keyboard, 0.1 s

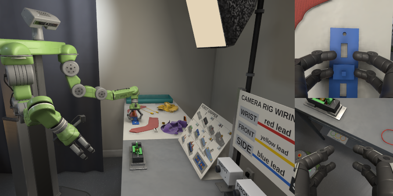R -247 413 722, 47 82 33, 57 0 -82, 34, tips 18 -25 147, 18 25 147, -18 25 147, -18 -25 147. L -94 592 1549, 5 93 -36, -99 0 -14, 25, tips 18 22 129, 18 -20 129, -18 -26 131, -18 26 131. Base. Camera 604, 0 25 97, 100 -2 0

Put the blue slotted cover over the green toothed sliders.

R> x1 L> r15 s1 z4 ring 0 -1 0
